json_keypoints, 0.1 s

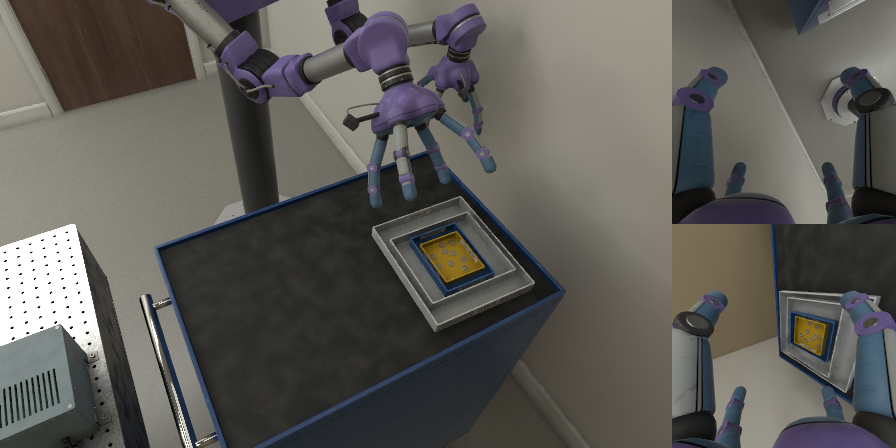R 852 -235 1133, 71 -29 -65, -14 83 -53, 195, tips 0 -110 179, 110 0 179, 0 110 179, -110 0 178. L 604 258 891, 0 0 -100, 0 -100 0, 195, tips 0 110 179, 110 0 179, 0 -110 179, -110 0 179. Camera 1148 -818 1756, -43 48 -76, 73 68 2
{"right": {"points": [767.5, -200.1, 1210.5, 867.8, -324.8, 1190.6, 836.7, -145.3, 1075.6], "thumb": [0.0, -110.0, 179.1], "index": [109.7, 0.1, 178.9], "middle": [0.0, 109.5, 178.6], "ring": [-109.8, 0.0, 178.5]}, "left": {"points": [603.6, 258.3, 1010.9, 604.0, 150.5, 891.0, 604.0, 365.9, 890.7], "thumb": [0.0, 109.8, 178.8], "index": [109.9, 0.0, 178.8], "middle": [0.0, -109.9, 178.8], "ring": [-109.9, 0.0, 178.8]}}

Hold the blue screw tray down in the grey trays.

{"right": {"points": [743.7, -201.7, 1226.6, 843.2, -326.7, 1205.9, 812.2, -147.7, 1091.2], "thumb": [0.0, -109.9, 178.6], "index": [109.6, 0.0, 179.0], "middle": [0.1, 109.4, 178.7], "ring": [-109.7, 0.0, 178.6]}, "left": {"points": [603.5, 258.1, 1010.9, 604.0, 150.4, 890.9, 604.0, 365.8, 890.9]}}
